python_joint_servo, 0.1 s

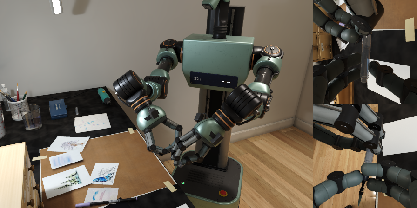R joints 69 -7 47 38 -95 63, 722 -9 141, 20 68 -71, 73 -58 -35, 1, tips 0 -12 130, 12 4 129, -12 9 131. L joints 66 -8 52 31 -87 -37, 756 21 139, 38 -61 -70, -47 52 -71, 7, tips 0 12 145, 12 -12 147, -12 -12 147. Torso joints 471. Camera 1315 173 568, -85 -33 -41, -37 93 0
right.servo_j([1.209, -0.125, 0.825, 0.671, -1.653, 1.105])
right.gripper.move(0.001)
right.move_thumb(0.000, -0.012, 0.130)
right.move_index(0.012, 0.004, 0.129)
right.move_middle(-0.012, 0.009, 0.131)
left.servo_j([1.161, -0.138, 0.907, 0.541, -1.517, -0.649])
left.gripper.move(0.007)
left.move_thumb(0.000, 0.012, 0.145)
left.move_index(0.012, -0.012, 0.147)
left.move_middle(-0.012, -0.012, 0.147)
torso.move(0.471)

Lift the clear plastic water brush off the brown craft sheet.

right.gripper.move(0.005)
right.move_thumb(0.000, -0.015, 0.130)
right.move_index(0.012, 0.007, 0.129)
right.move_middle(-0.012, 0.012, 0.131)
left.gripper.move(0.000)
left.move_thumb(0.000, 0.006, 0.143)
left.move_index(0.012, -0.006, 0.145)
left.move_middle(-0.012, -0.006, 0.145)
